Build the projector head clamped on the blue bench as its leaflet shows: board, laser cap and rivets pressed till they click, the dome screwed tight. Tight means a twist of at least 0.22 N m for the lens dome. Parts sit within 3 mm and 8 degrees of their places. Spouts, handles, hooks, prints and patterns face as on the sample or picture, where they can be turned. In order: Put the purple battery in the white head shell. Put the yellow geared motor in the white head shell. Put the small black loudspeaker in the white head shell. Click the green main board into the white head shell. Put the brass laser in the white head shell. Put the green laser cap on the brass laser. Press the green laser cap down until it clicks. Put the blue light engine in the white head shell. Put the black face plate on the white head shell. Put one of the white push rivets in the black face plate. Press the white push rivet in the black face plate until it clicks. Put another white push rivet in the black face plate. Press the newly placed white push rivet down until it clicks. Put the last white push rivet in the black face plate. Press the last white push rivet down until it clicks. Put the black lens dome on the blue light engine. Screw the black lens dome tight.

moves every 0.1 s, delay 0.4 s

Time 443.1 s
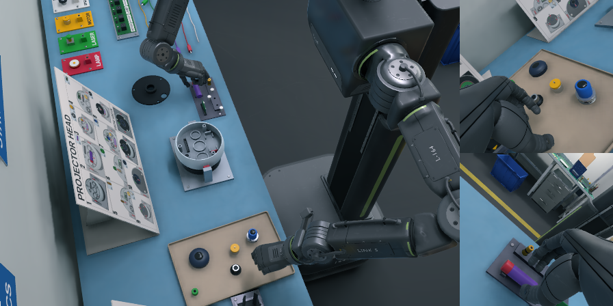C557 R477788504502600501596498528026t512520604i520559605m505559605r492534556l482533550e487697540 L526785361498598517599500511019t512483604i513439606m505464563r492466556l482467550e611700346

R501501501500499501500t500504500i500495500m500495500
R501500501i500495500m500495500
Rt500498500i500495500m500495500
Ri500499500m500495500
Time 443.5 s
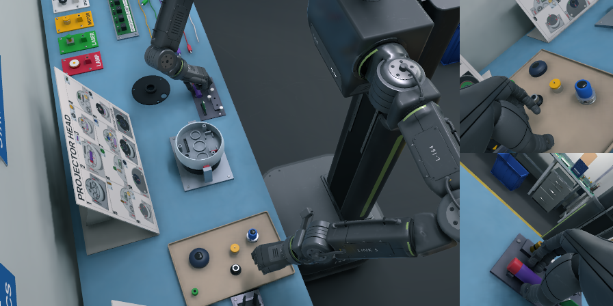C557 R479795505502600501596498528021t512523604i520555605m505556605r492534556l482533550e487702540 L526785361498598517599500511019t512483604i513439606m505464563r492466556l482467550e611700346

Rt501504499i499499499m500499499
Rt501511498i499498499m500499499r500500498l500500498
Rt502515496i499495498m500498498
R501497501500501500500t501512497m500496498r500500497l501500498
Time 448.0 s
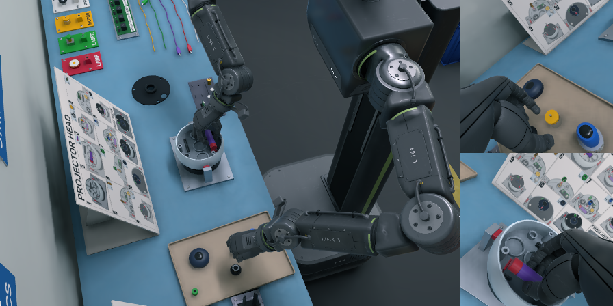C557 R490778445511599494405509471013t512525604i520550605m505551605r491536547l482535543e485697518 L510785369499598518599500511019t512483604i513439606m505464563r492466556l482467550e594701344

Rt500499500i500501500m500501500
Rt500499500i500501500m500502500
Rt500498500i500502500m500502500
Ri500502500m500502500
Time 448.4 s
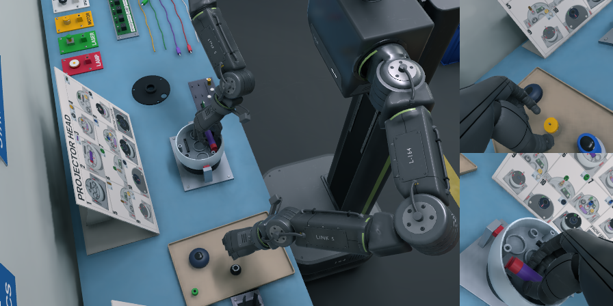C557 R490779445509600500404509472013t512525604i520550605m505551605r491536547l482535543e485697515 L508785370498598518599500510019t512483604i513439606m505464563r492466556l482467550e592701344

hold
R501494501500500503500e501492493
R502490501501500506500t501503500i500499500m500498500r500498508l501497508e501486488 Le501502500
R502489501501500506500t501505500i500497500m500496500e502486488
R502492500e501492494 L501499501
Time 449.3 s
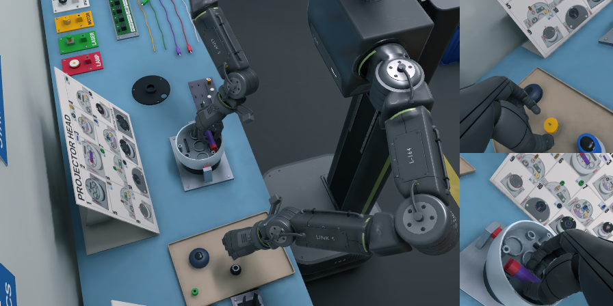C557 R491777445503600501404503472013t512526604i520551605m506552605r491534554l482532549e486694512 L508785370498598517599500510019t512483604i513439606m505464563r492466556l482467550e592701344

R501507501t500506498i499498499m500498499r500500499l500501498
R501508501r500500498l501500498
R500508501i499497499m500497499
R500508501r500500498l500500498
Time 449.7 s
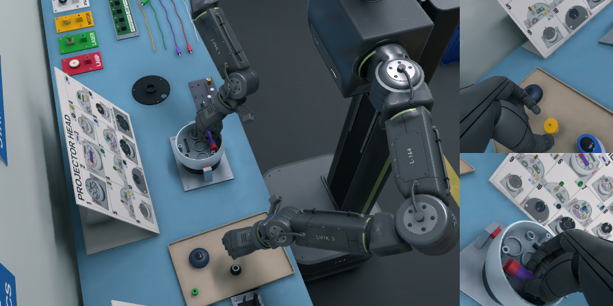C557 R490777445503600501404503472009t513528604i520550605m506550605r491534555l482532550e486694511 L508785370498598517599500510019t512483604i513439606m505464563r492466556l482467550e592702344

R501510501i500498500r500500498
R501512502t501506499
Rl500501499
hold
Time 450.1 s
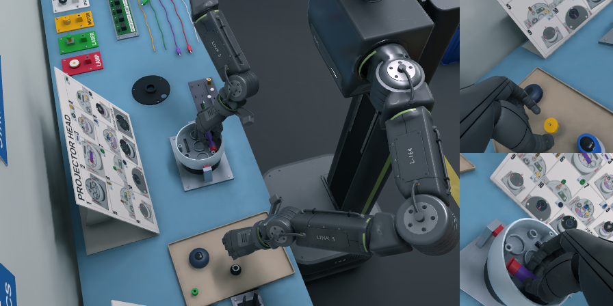C557 R490779445503600501404503472008t513529603i519549604m506549604r491534553l482533548e486695511 L508785370498598517599500510019t512483604i513439606m505464563r492466556l482467550e592702344

hold
hold
hold
L498500500
hold
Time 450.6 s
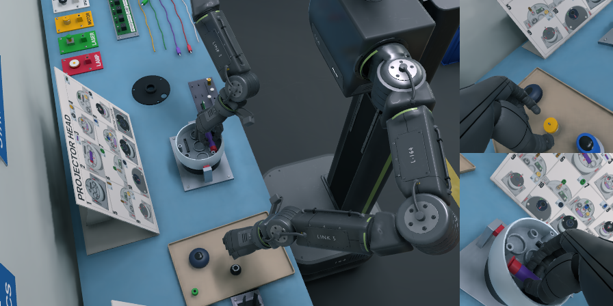C557 R491779445502600501404503472009t512528603i520549605m506550604r491534552l482534546e486696511 L509785370498598517599500510019t512483604i513439606m505464563r492466556l482467550e592702344

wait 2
R501503501t501505499m500498499 L496509502
R501495501t500502500i500499500m500499500 L494518503
R500485501t500499500i500501500m500501500e500486501 L494523503
R500475505t499500500i500499500m500499500e501473502 L497521502
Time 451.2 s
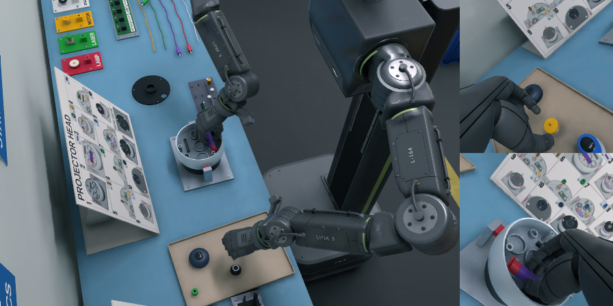C557 R491779445503600501404503472009t512528603i520549605m506550604r491534551l482534546e486696511 L508785370498598517599500510019t512483604i513439606m505464563r492466556l482467550e592702344

R500473521500500501500t500501500i500501500m500501500e500471516 L501513502
R498479541499500502500t500500501i500501500m500501500r500500502l500500501e499476536 L503505502500499500500
R494489561499500503500t500499501i500502501m500502501e500486555 L502500502
R490497573499500504500r500499502e503492570 L500499502
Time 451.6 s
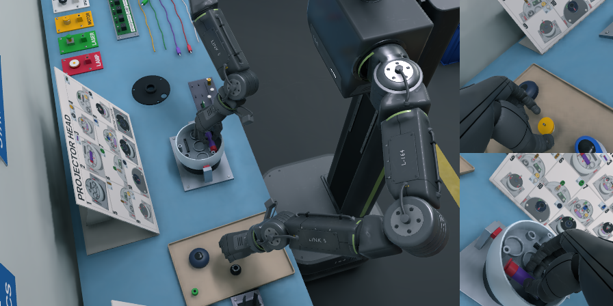C557 R490777445503600501404503472009t512529604i520549605m506550604r491534551l482534546e486695511 L506791370498598518599500510019t512483604i513439606m505464563r492466556l482467550e588704344

R490508577499500505500t500498500i500501500r500500502l500500501e508502573
R491517574499500505500l500500501e514515576
R495526560499500504500t501499500l500500501e517530568
R497529543499500503500r500500501l501500501e517538553
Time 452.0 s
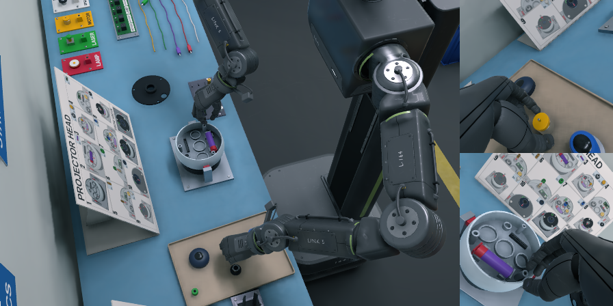C557 R489770459500600500404500472010t512528604i520551605m506551605r491534553l481534547e486686522 L507794371498598518599500511019t512483604i513439606m505464563r492466556l482467550e587705344

R498528526e515537535
R499522513e510529520
R500514505500500501500l500500501e505519507
Re502510501
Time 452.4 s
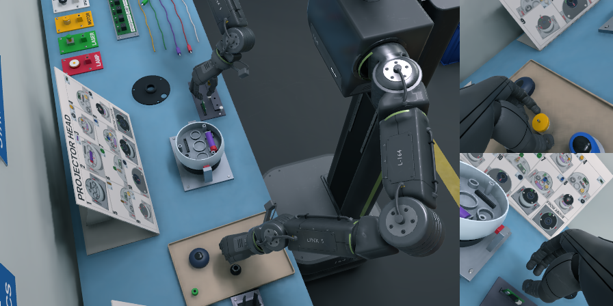C557 R486776483495600498404494472012t512527604i520551605m506552605r491534555l481534548e490690549 L506794371498598518599500511019t512483604i513439606m505464563r492466556l482467550e586705344

Rl500499501
hold
hold
hold
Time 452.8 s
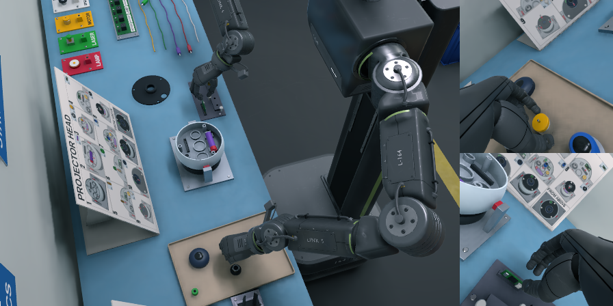C557 R485784488493600498404493472012t513527604i520551605m506552605r491534555l482534549e494701558 L506794371498598518599500511019t512483604i513439606m505464563r492466556l482467550e586706344

hold
hold
hold
L502499501
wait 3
Lt501497500i500504500
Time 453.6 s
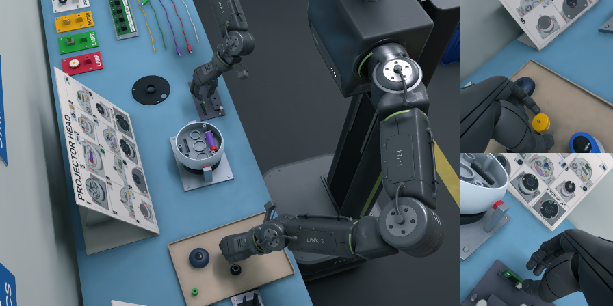C557 R485784488493600498404493472012t513527604i520551605m506552605r491534555l482533550e495702558 L506794371498598518599500511019t512483604i513439606m505464563r492466556l482467550e586705344

Lt501495500i500506500
Lt500495500i500506500
Lt500496500i500506500
Lt500496500i500506500
Lt500499500
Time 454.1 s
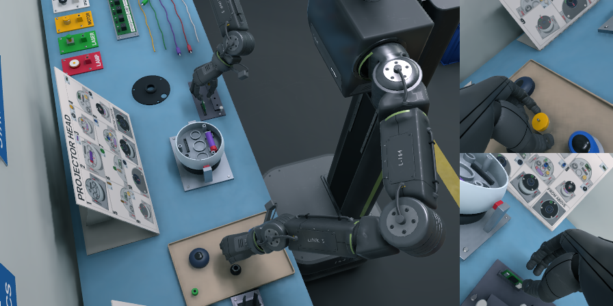C557 R485784488493600498404493472012t513527604i520551605m506552605r491534555l482533550e495702558 L507794371498598518599500511017t512482604i513440606m505464563r492466556l482467550e587705344

Lt500496499i500506498m500500499r500500499
Lt501491498i502509497m500500498r500500497l500500498
L500498501t501489497i502510496m500500497
L499490506t501487497i502511497l501500498
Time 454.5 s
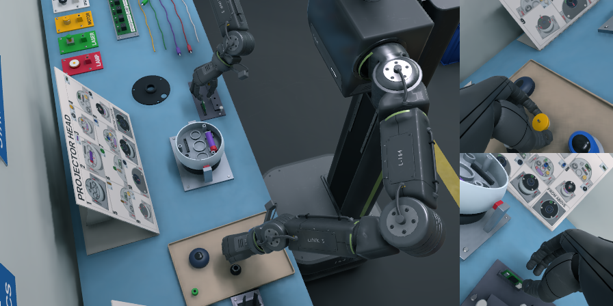C557 R485784488493600498404493472012t513527604i520551605m506552605r491534555l482533550e495702558 L507794371498598518599500511011t513478605i513446606m505464563r492466556l482467550e587705344

L496481513t501488497m500500497r500500498l501499498
L491472527m500500497r500500498
L487467541r500500498l500500498
L483465553m500500497r500500498l500500498
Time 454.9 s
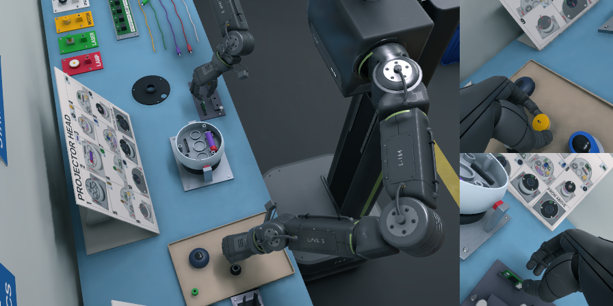C557 R485784488493600498404493472012t513527604i520551605m506552605r491534555l482533550e495702558 L506793371498598518599500511010t513478604i513448605m505464560r492466553l482467548e587705344

L480466559e465498504
L479468563m500500497r500500498l500500498e456499507
L478470564e450498510
L479473565e445501516
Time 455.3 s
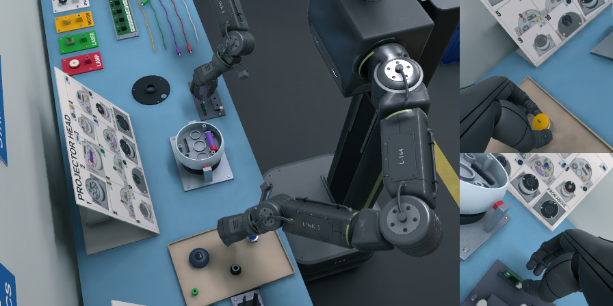C557 R485784488493600498404493472012t513527604i520551605m506552605r491534555l482533550e495702558 L503784381498598518599500511009t513477604i513447606m505464557r492466551l482466546e586704344

L479475566m500499499r500499498l500499499e441499521
L478478567
L478481567
L477485568e439503541
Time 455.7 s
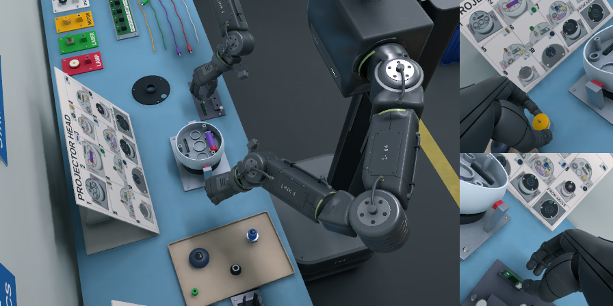C557 R485784488493600498404493472012t513527604i520551605m506552605r491534555l482533550e495702558 L495773403498598517599500511009t513477604i513447606m505464554r492466549l482466544e572704346

L478491567m500499499r499499499e442504547
L480502563e449508549
L483512554
L489523536
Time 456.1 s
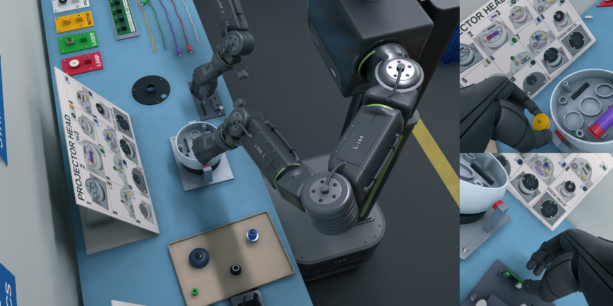C557 R485784488493600498404493472012t513527604i520551605m506552605r491534555l482533550e495702558 L487765427498598517599500511010t513477604i513447606m505463553r492465547l482465543e551704356

L495528519
L499527506
L501521500
L501512499
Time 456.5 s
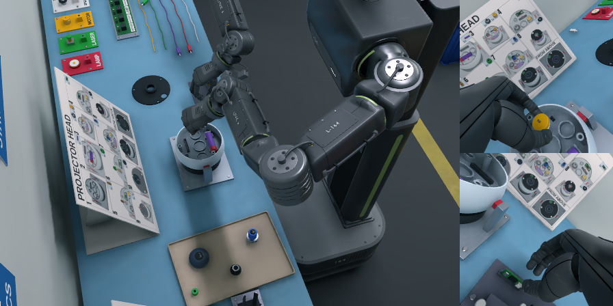C557 R485784488493600498404493472012t513527604i520551605m506552605r491534555l482533550e495702558 L480767449499598517599499511010t513477604i513447606m505462553r491464547l482465543e532706372

L501505499
hold
hold
hold
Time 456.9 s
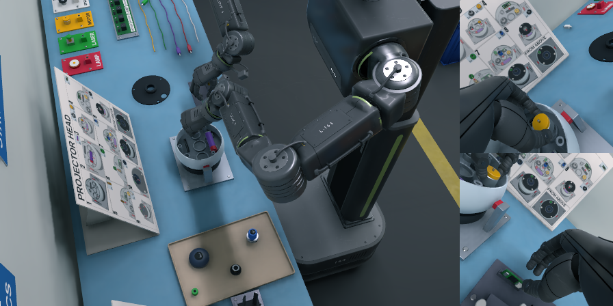C557 R485784488493600498404493472012t513527604i520551605m506552605r491534555l482533550e495702558 L479775452498598518599500511010t513477604i513447606m505462552r491464547l482465543e530713377

hold
hold
L502499499
hold
hold
L501500499
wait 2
L502500500498500500500
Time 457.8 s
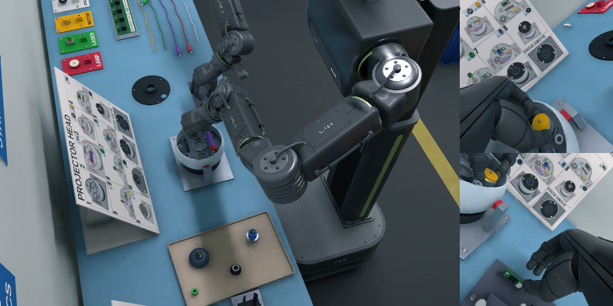C557 R485784488493600498404493472012t513527604i520551605m506552605r491534555l482533550e495702558 L479776452498598518599500511010t513477604i513447606m505462552r491464547l482465543e530714377

L503501500497500500500
L502502499
L500504499
L500504499
L501504500
L501503500e499499501
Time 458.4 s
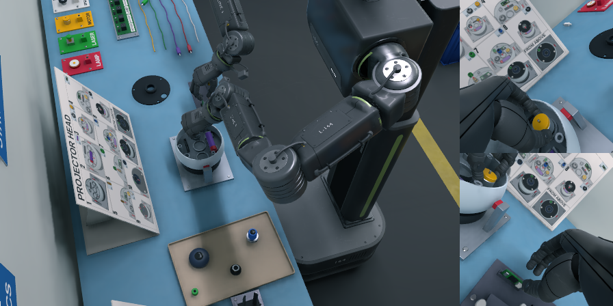C557 R485784488493600498404493472012t513527604i520551605m506552605r491534555l482533550e495702558 L480777451498599516599500511010t513477604i513447606m505462552r491464547l482465543e530714378

L502503500
hold
L502501499
hold
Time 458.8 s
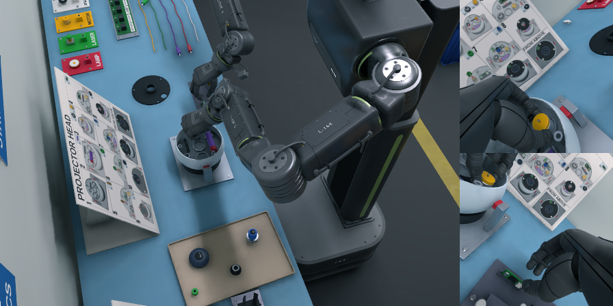C557 R485784488493600498404493472012t513527604i520551605m506552605r491534555l482533550e495702558 L479778451498599515599500511010t513477604i513447606m505462552r491464547l482465543e530715378

R501499500
hold
L501500500t501492498i501509497
Lt500497499i500503499
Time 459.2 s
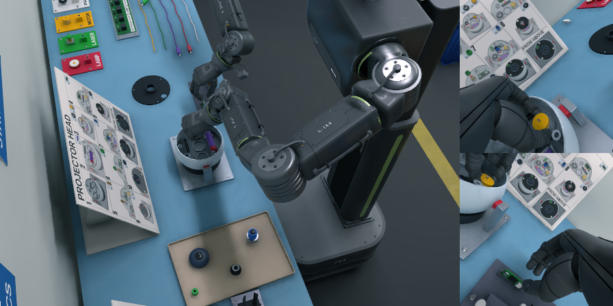C557 R485784488493600498404493472012t513527604i520551605m506552605r491534555l482533550e495702558 L479779451498599515599500511010t513477604i513447606m505462552r491464547l482465543e529714378

Lt500501500i500499500
Lt500501500i500499500
L501497500t500502500i500498500
L501486500t500502500i500498500
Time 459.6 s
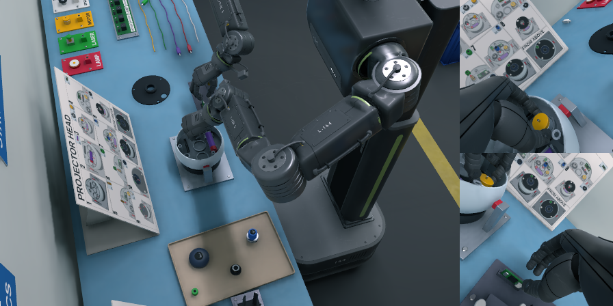C557 R485784488493600498404493472012t513527604i520551605m506552605r491534555l482533550e495702558 L479779451498599515599500511010t513477604i513447606m505462552r491464547l482465543e529714378

L502476497t500502500i500498500
L506471486499499500500t500502500i500496500m500501503r500500501l500500501
L510474472498499500500t500501500i500497499m500500505r500501503l501502503e514480476
L516482453496497500500t500499500i500499499m500500505r500502506l500502504e524480467
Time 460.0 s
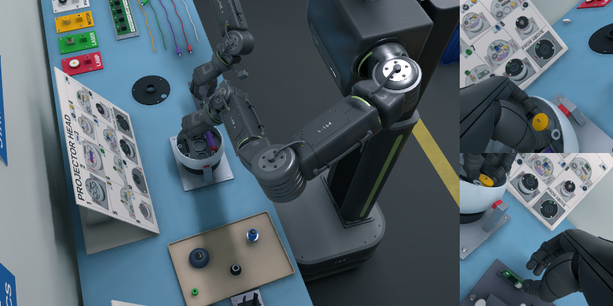C557 R485784488493600498404493472012t513527604i520551605m506552605r491534555l482533550e495702558 L480779451498599515599500511013t513479604i513444606m505462552r491464547l482465543e529715378

L521489438494495499500t500499500m500500505l500501502e535482459
L525496430493494498500m500501504r500500503l500500501e542486459
L525500427492494498500m500500502r500500502l501500501e548490460
L525504426492494498500m500500502e551491464
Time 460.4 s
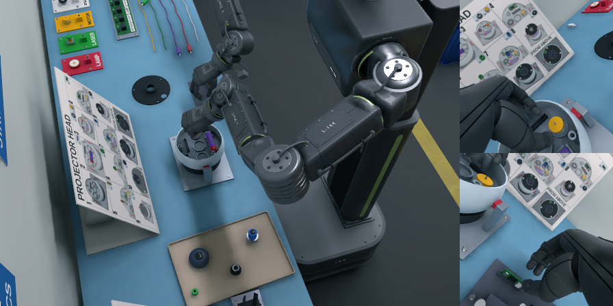C557 R485784489493600498404493472012t513527604i520551605m506552605r491534555l482533550e495702558 L481771447498599514599500512016t513481604i513441606m505462555r491465548l482466544e531709374

L525507426492493498500r500500502l500500501e552492469
L525509427492493498500m500501502r500500502l500500501e552493474
L525511427491493497500l500500501
L525512428491494497500l500500501
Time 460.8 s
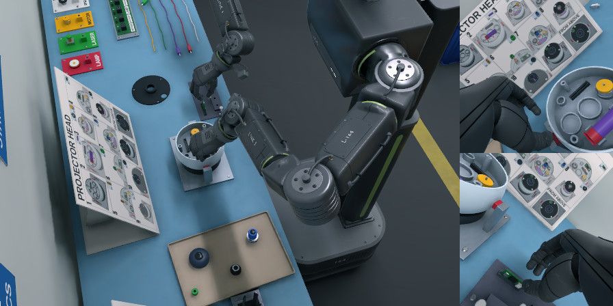C557 R485784488493600498404493472012t513527604i520551605m506552605r491534555l482533550e495702559 L488768423498600506598500518015t513480604i513441605m505463560r491466553l482467547e545704359

L525514428491493497500l500500501
L524517430492493497500l501500501
L523519434492494497500l501500501e536498494
L519520444494495498500
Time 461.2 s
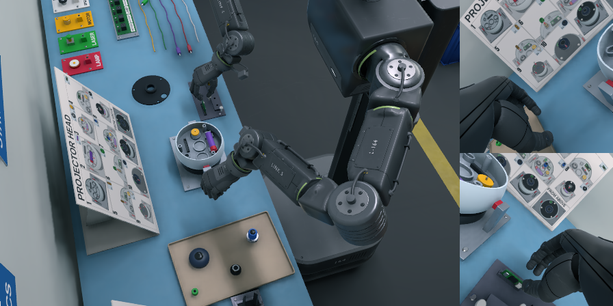C557 R485784488493600498404493472012t513527604i520551605m506552605r491534555l482533550e495702559 L496771397500600497597501526015t513480604i513441605m505463562r491466555l482467548e564701348

L515519457496497499500
L510517472
L506514484
L503509493499500500500
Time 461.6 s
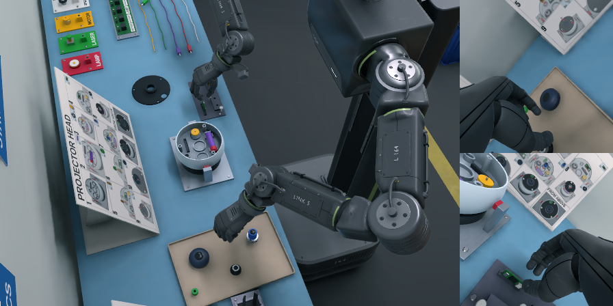C557 R485784488493600498404493472012t513527604i520551605m506552605r491534555l482533550e495702559 L504777371505599487594500533015t513480604i513441605m505464562r491466555l482467549e581702344

hold
L501501501
hold
hold
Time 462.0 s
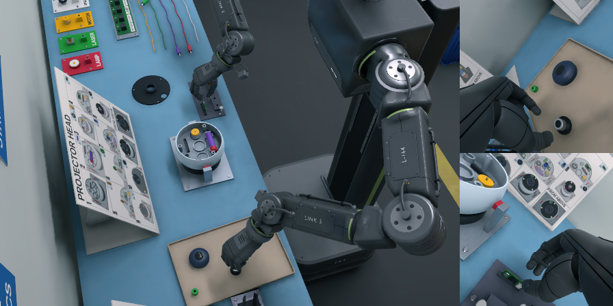C557 R485784488493600498404493472012t513527604i520551605m506552605r491534555l482533550e495702558 L508784358506599484593500536015t513480604i513441605m505464562r491466555l482467550e587702344

hold
hold
L500499502
hold
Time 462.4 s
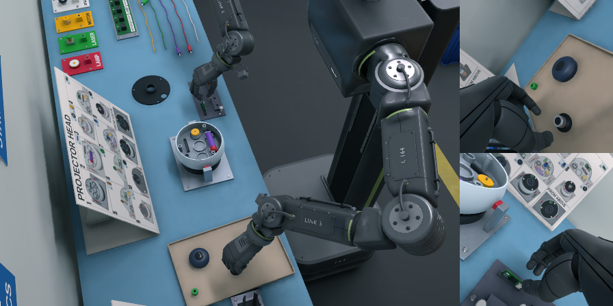C557 R485784488493600498404493472012t513527604i520551605m506552605r491534555l482533550e495702558 L509785358506598484593500536015t513480604i513441605m505464562r491466555l482467550e586702344

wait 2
L498508502
L495517503
L495523503500499500500
L497522502t500498500i500502500
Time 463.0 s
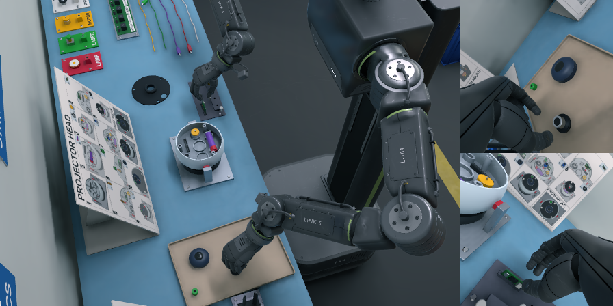C557 R485784488493600498404493472012t513527604i520551605m506552605r491534555l482533550e495702558 L508785358506598484593500536015t513480604i513441605m505464562r491466555l482467550e586703344

L500514501t500496500i500504500
L501506500500500500500
Lt500496500i500504500
Lt500497500i500504500
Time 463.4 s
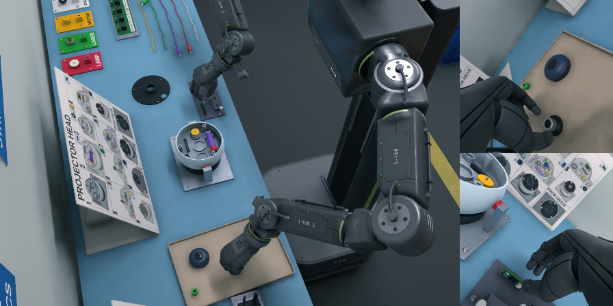C557 R485784488493600498404493472012t513527604i520551605m506552605r491534555l482533550e495702558 L507791359506598484593500536015t513480604i513441605m505464562r491466555l482467550e582705344

L501499501t500497500i500504500
Lt499497500i500504500
Lt500499500i500501500
Lt500495498i500505498m500500499r500500499
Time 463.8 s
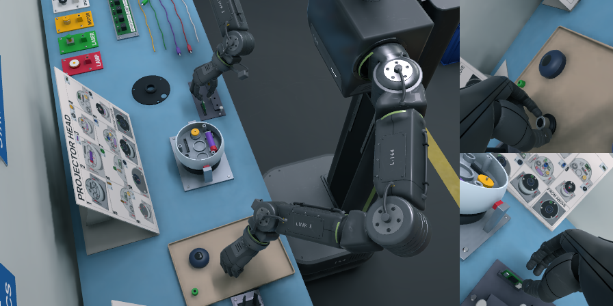C557 R485784488493600498404493472012t513527604i520551605m506552605r491534555l482533550e495702558 L507794359506598484593500536008t513475604i513445605m505464562r491466555l482467550e581706345

Lt501491497i501509497m500500497r500500497l500500498
L500498502
L499490506t501490497i502509497m500500497l501500498
L496481514m500500497r500500498l501499498
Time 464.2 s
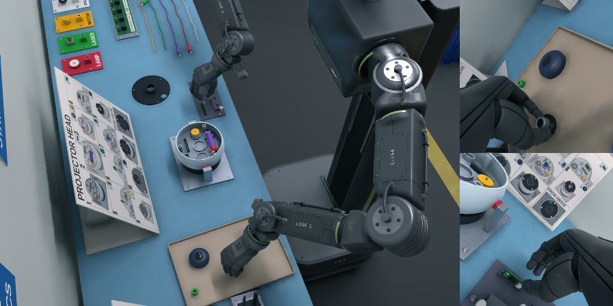C557 R485784488493600498404493472012t513527604i520551605m506552605r491534555l482533550e495702558 L507794359506598484593500536006t513474605i513447606m505464562r491466555l482467550e581706345

L492472530r500500498e487491501
L487468546500499500500t501491498m500500497r500500498l500500498e475492503
L483468558
L481470564500498500500m500500497r500500498l500500498
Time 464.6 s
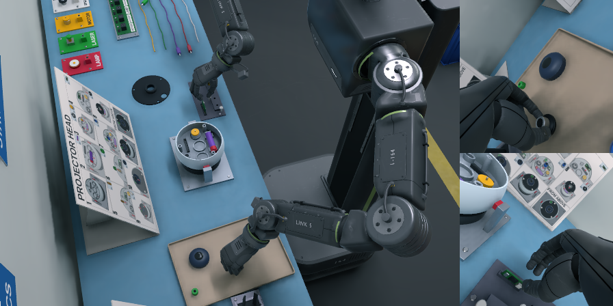C557 R485784488493600498404493472012t513527604i520551605m506552605r491534555l482533550e495702558 L507792360506599484593500536005t513473604i513448605m506463559r492466553l482467547e581706345

L480472567e446499517
L480474569e436489525
L480476569500499500500m500499499r500499498l500499499e428476535
Re500500500 L480479570e425465546
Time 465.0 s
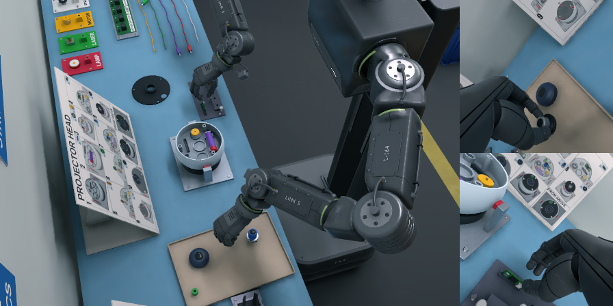C557 R485784488493600498404493472012t513527604i520551605m506552605r491534555l482533550e495702558 L502781376506598484593500537005t513473604i514449605m506463556r492467551l482467545e574704346

L480481569500498499500e428460557
L480485569e435460566
L481491566500498500500e445463571
L483499560e456472570
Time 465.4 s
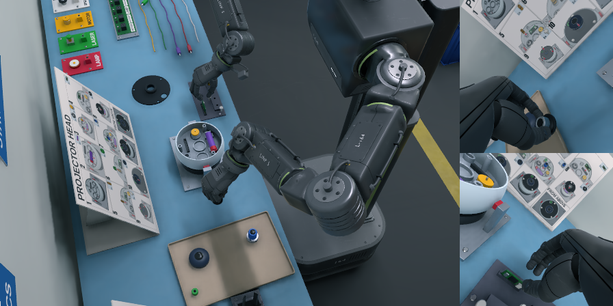C557 R485784488493600498404493472012t513527604i520551605m506552605r491534555l482533550e495701558 L495772400506599484592500539005t513473604i514449605m506463554r492466549l482466544e552700354

L488510542e471490552
L494520524e483506531
L499523509
L501519502
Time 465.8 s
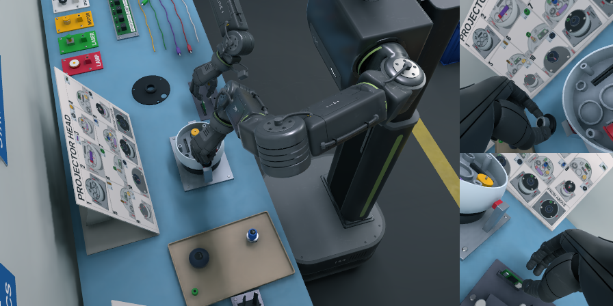C557 R485784488493600498404493472012t513527604i520551605m506552605r491534555l482533550e495702558 L487768425507598484591500541005t513473604i514449605m506462553r492466548l482466544e529686376

L501512500t502490497m500500499r500499499l500499499
L501505500
hold
hold
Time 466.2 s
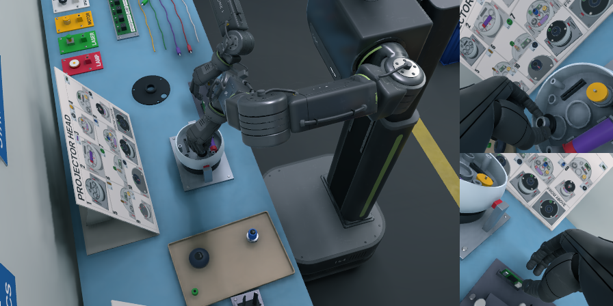C557 R485784488493600498404493472012t513527604i520551605m506552605r491534555l482533550e495702559 L485774433507598484591500541005t513473604i514449605m506462553r492466548l482466544e521686391

hold
hold
hold
L502499499
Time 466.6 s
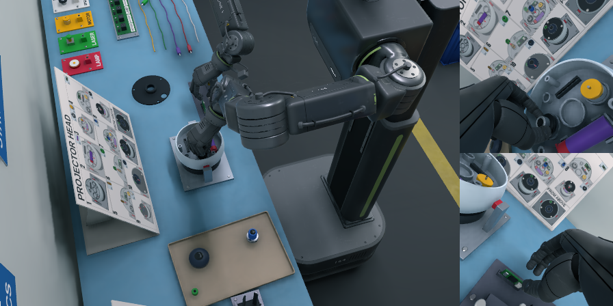C557 R485784489493600498404493472012t513527604i520551605m506552605r491534555l482533550e495702559 L485777434507598484591500541005t514473604i514448605m506462552r492465547l482465543e520688392

L502500498
hold
hold
L501499499
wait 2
R500508497e500510497 L501500501
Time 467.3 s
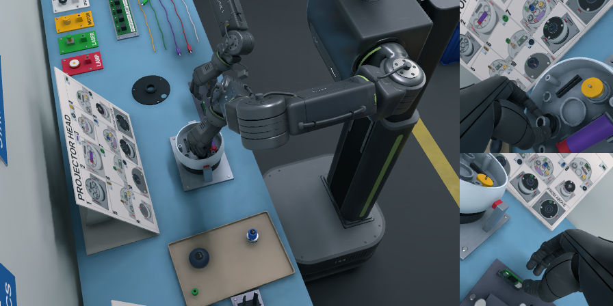C557 R485784488493600498404493472012t513527604i520551605m506552605r491534555l482533550e495702559 L485777433507598484591500541005t514473604i514448605m506462552r492465547l482465543e520688391

R498517494e500519496 L502502501500500501500
R498522495e503526497 L501504500
R499521497e505525500 L501505498
R501514499e504516503 L500504498
Re502508501 L501504499
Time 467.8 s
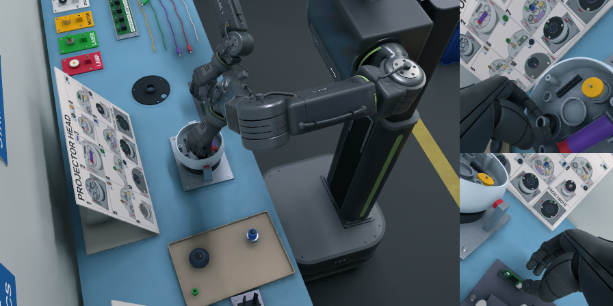C557 R485785488493600498404493472012t513527604i520551605m506552605r491534555l482533550e495702558 L485777433507598484591500541005t514473604i514448605m506462552r492465547l482465543e520688391

hold
hold
L501500500
hold
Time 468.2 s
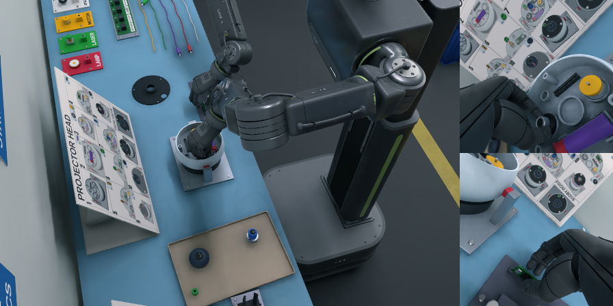C557 R484792487493600498404493472012t513527604i520551605m506552605r491534555l482533550e496711558 L485779433506599484591501541005t514473604i514449605m506462552r492465547l482465543e520689391

R501499500
hold
hold
R501499499
